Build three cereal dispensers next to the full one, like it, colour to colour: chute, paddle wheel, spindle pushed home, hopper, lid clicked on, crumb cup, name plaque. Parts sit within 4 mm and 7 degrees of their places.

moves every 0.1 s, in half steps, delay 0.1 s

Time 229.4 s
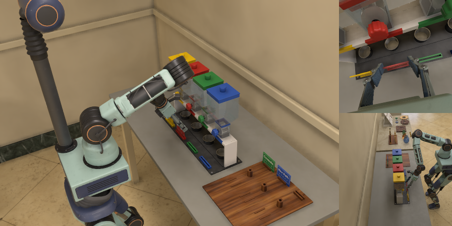C535 R497778631543587525544504410079e501662554

R498512504495500497500
R498512504496498498500
R499508502
hold
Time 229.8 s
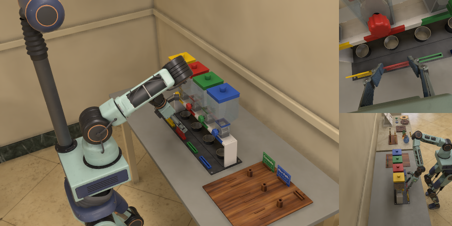C535 R496780632544587522544501410079e501664557

hold
R500500500500502500511
hold
hold
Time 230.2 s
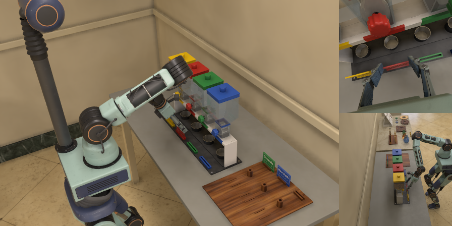C535 R496780632544587522543501410090e501664558

hold
R495490497
R484470492
R473454479e491462482
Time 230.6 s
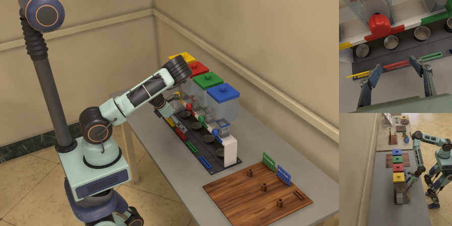C535 R495777631544587522543501410090e500661557

R460450461503500499500e492458471
R452448445508500497500e492454464
R449444437511500497500e488448458
R462432451511500497500e482440452
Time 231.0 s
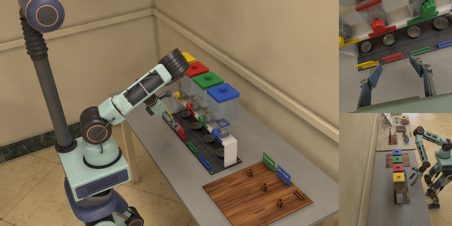C535 R485765620545585527544505410090e498651549

R491418482513500498500e476436442
R521410499513498498500e473434427
R547410497510498498500e470438410
R561422482507498499500e468448397
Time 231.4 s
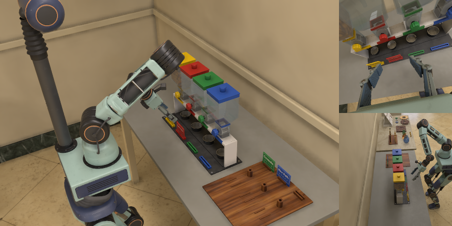C535 R488747617547581535545512411090e492637533

R573432468505496498500e465456389
R574442453e464466388
R569450441503498499500e460476391
R564456434e455482393
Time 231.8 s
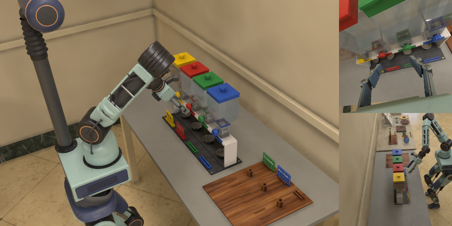C535 R503733607546580538547514413090e484629508

R561460426500498500500e452488398
R561464419e449496399
R557470417500498500500e453506405
R553482412498498499500e455518409
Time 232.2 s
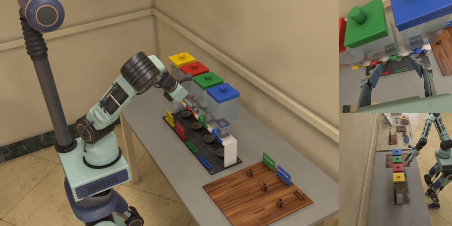C535 R516725590545580539549515414090e473628486

R548498408497498501500e462528417
R544518408496498503500e469532425
R537536411495500502500e480534440
R529550414495500502500e484534449
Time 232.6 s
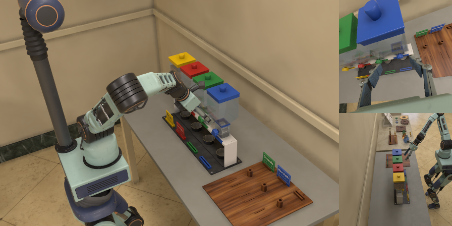C535 R526728570543582538550513414090e466635469

R521558416494500503500e487530457
R513566419490500506500e495526470
R509576426486500509500e507526483
R518580440484502510500e530526500
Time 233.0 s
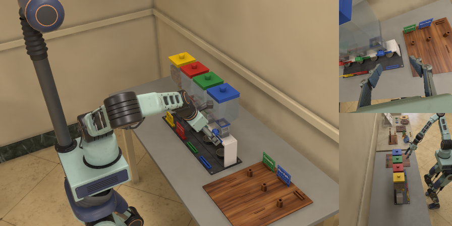C535 R529743553539586533550510414090e464642461

R536582453481504510500e554532513
R558570472484504510497
R579556487486506509500
R591544498487506507500e576544540
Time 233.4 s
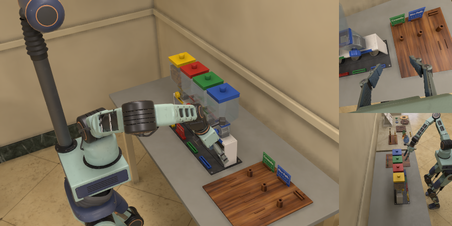C535 R542759545533592522547504412087e478650465

R597536505488504505500e573548543
R598530511491504504500e566548546
R599524522e561548548
R599520536497502501500e558550553
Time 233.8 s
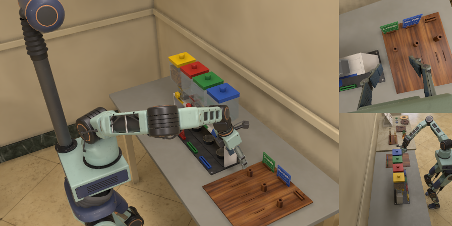C535 R563766548530594516545501411087e493662475

R595516543e555550558
R593512547e550550560
R592510548
R578510541
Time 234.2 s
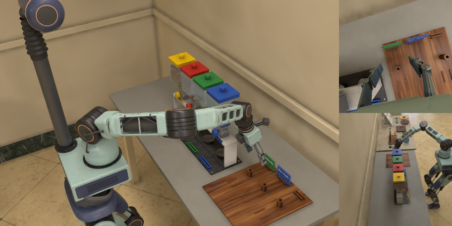C535 R583770557528595515544500410087e505673488

R560508532
R537502519
hold
hold
